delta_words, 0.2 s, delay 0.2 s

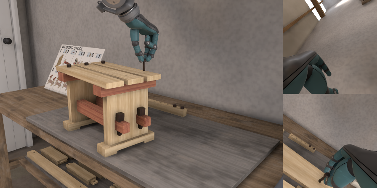R 10 117 854, 6 100 -3, 76 -3 64, 6, tips 15 35 125, 24 58 126, 7 55 125, -11 43 55. L 82 -565 1270, 70 0 72, -63 47 62, 22, tips 16 -21 124, 15 -72 125, 7 -43 74, -10 -40 66. Base. Camera 422, 0 27 96, 100 0 0

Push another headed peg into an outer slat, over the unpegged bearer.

R down 4 close 6t501515495i498490497m499493497r500500500 L right 0
